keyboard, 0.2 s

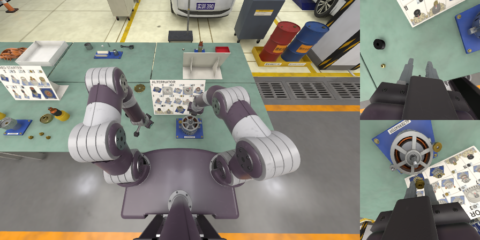R 89 721 446, -9 96 28, -96 -15 22, 24. L -217 735 373, -4 93 37, 82 24 -52, 35. Base. Head 0 62. Camera 921, 0 88 47, 100 0 0

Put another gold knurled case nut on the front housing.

R> d42 f15 s20 k10 q3 l3 x23
